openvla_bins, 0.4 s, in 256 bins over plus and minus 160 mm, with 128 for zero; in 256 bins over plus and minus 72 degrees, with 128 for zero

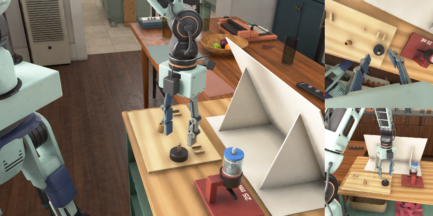R 44 61 849, -1 87 50, 77 33 -55, 63. Base. Camera 566, 1 -86 -50

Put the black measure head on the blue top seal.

129 150 140 128 128 128 116 128 128 128
